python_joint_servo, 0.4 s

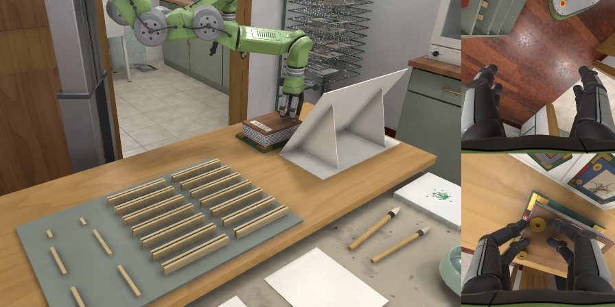R joints -5 34 48 1 31 -100 154, 644 -148 81, 0 0 -100, -48 -88 0, 33, tips 18 -25 146, 18 24 146, -18 23 146, -18 -23 146. L joints 24 -26 88 50 61 -148 17, 438 354 168, 0 -1 -100, -94 33 0, 126, tips 19 74 147, 18 -74 147, -18 -74 147, -18 74 147. Torso joints 799. Base. Camera 352 -1447 651, 5 87 -49, 100 -5 2
right.servo_j([-0.086, 0.586, 0.845, 0.019, 0.538, -1.740, 2.693])
right.gripper.move(0.033)
right.move_thumb(0.018, -0.025, 0.146)
right.move_index(0.018, 0.024, 0.146)
right.move_middle(-0.018, 0.023, 0.146)
right.move_ring(-0.018, -0.023, 0.146)
left.servo_j([0.417, -0.446, 1.531, 0.880, 1.056, -2.584, 0.294])
left.gripper.move(0.126)
left.move_thumb(0.019, 0.074, 0.147)
left.move_index(0.018, -0.074, 0.147)
left.move_middle(-0.018, -0.074, 0.147)
left.move_ring(-0.018, 0.074, 0.147)
torso.move(0.799)
base.move(0.000, 0.000, 0.000)

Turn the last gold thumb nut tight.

right.servo_j([-0.067, 0.538, 0.853, 0.105, 0.568, -1.808, 2.056])
right.move_thumb(0.018, -0.024, 0.146)
right.move_ring(-0.018, -0.024, 0.146)
left.move_middle(-0.018, -0.073, 0.147)
left.move_ring(-0.018, 0.074, 0.146)
